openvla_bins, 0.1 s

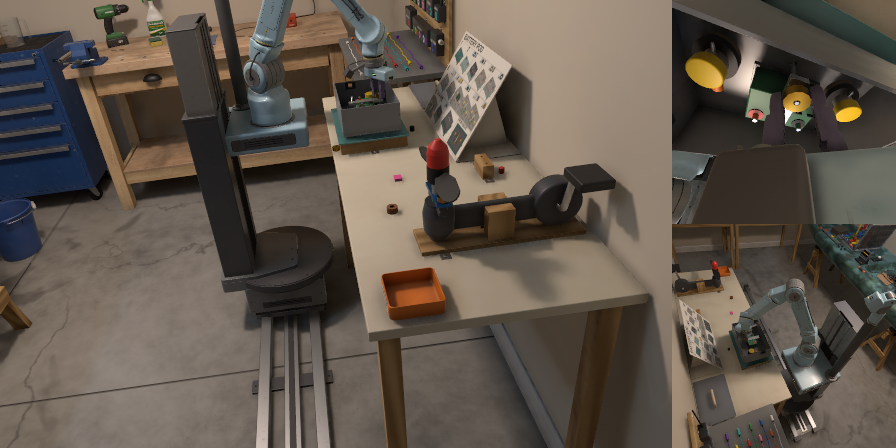R 130 -428 1785, 11 84 53, 61 36 -71, 24. Base. Camera 1539, -11 -85 -52

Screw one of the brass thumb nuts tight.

130 127 129 133 165 151 0 128 128 128
